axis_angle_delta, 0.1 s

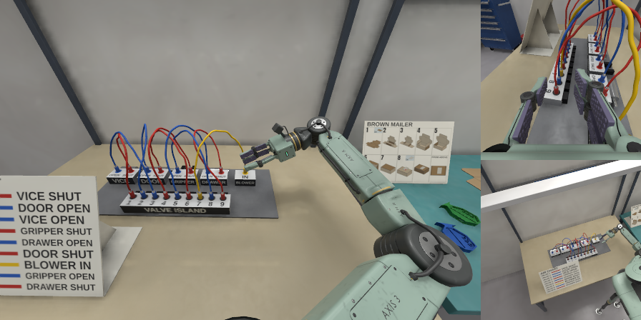R 701 -10 192, -18 90 -39, 98 19 0, 43. Base. Camera 244 3 516, 82 2 -57, 3 -100 0

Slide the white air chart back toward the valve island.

position: -4.1 2.9 3.3; rotation: -0.95 -0.16 0.27 3.7; gripper: 5.0
base: 0.0 0.0 0.0
